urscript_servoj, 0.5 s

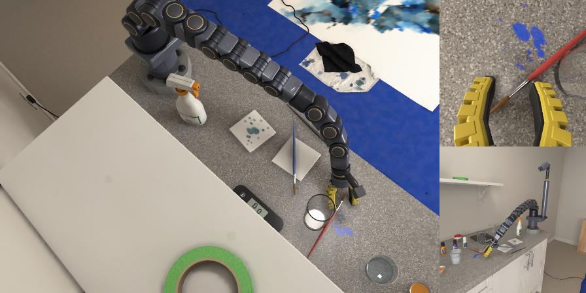R joints -10 33 -1 3 -35 16 -115, 672 32 28, 48 -33 -81, -57 -82 0, 37. Camera 703 -276 1046, -35 18 -92, 71 70 -13
servoj([-0.1809, 0.5700, -0.0087, 0.0578, -0.6099, 0.2768, -2.0014])
rq_move(149)

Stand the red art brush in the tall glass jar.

servoj([-0.1740, 0.5857, -0.0080, 0.0521, -0.6161, 0.2664, -2.0050])
rq_move(154)
